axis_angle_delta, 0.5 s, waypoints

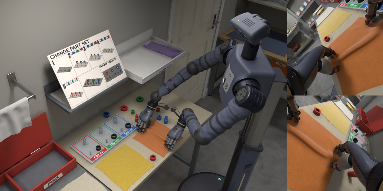R 522 -154 16, 0 0 -100, 58 82 0, 48, tips 16 30 125, 21 100 126, 4 87 125, -12 103 122, -27 101 104. L 358 -34 15, 0 0 -100, -69 -72 0, 42, tips 16 -32 125, 22 -93 126, 4 -85 125, -12 -102 121, -27 -100 105. Base. Camera 536 1306 1431, 1 -79 -62, -100 -4 4

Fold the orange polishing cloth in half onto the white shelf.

right position: -0.1 -0.1 -0.2; rotation: -0.52 0.84 -0.14 0.4; gripper: 4.6; thumb: 0.0 0.1 0.0; index: 0.0 0.3 -0.1; middle: 0.0 -0.3 0.0; ring: 0.0 -0.1 0.0; little: 0.0 0.0 0.0
left position: 0.0 0.0 -0.1; rotation: 0.40 0.90 0.18 0.1; gripper: 3.6; thumb: 0.0 0.1 0.0; index: 0.0 1.0 -0.1; middle: 0.0 0.2 0.0; ring: 0.0 0.0 0.0; little: 0.0 -0.1 -0.1
base: 0.0 0.0 0.0
